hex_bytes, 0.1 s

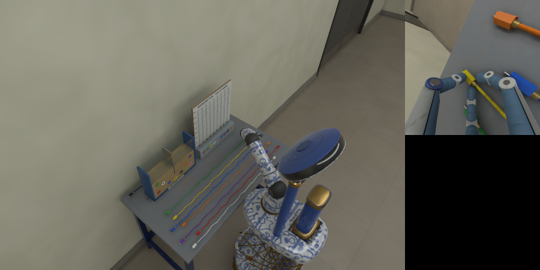R 383 1752 1623, 44 74 51, -49 67 -56, 23, tips 0 -21 147, 17 7 145, -17 7 145. Base. Camera 1768, -2 72 69, 100 3 0

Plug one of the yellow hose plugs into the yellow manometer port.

800800800800800800E738008188007627977F189D7977F1800800800
